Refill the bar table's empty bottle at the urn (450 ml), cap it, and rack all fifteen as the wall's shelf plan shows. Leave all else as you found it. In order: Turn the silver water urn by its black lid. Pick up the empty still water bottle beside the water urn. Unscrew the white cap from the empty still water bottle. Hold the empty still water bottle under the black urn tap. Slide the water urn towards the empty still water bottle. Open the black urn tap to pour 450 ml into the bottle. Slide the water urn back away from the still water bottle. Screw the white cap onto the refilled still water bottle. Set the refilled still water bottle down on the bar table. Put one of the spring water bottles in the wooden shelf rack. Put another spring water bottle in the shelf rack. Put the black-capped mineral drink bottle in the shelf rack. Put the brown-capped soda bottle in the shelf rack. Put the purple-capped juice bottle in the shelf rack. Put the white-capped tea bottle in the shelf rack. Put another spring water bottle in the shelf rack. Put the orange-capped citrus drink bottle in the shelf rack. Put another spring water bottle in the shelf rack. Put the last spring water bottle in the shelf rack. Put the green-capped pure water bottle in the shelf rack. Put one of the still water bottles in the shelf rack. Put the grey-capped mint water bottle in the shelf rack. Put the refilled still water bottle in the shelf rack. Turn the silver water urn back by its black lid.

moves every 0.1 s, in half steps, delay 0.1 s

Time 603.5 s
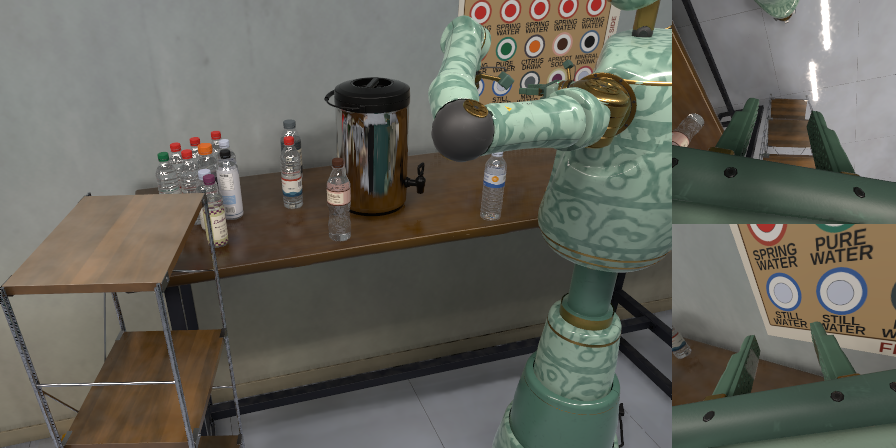C528 R656630736427511568568500573052e729579652 L557605518500600500483499401050e545570451

B532514547
B533514549
B533515550
B533515550
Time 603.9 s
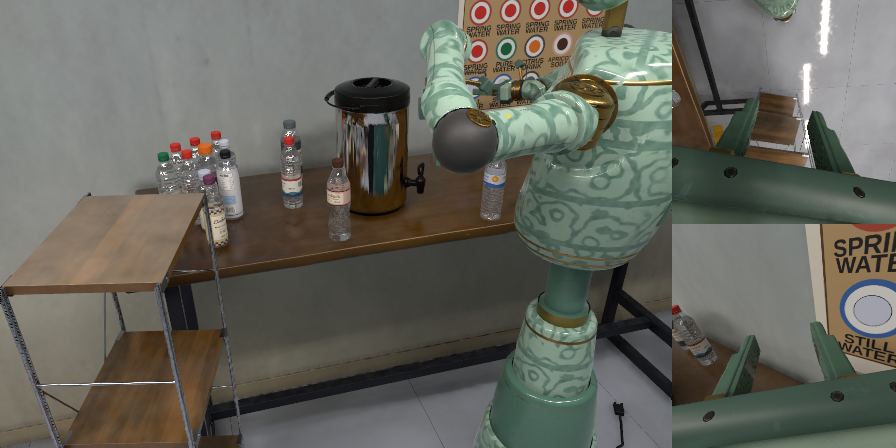C528 R608630737418511556556500583052e690579668 L545605507500600500499500400050e543570436

B532515548
B532515547
B530514545
B528512542
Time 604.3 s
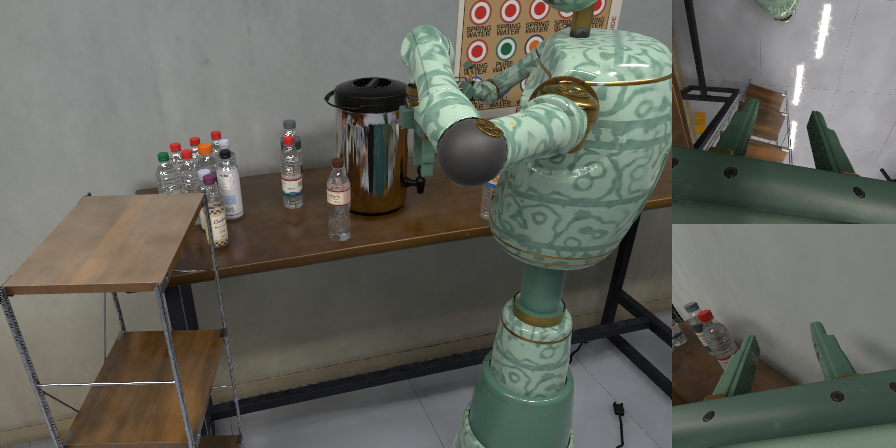C528 R565630732411511543544500590052e656579674 L535605495500600500513500401050e544570425

B525511538
B523510534
B520508529
B516507523
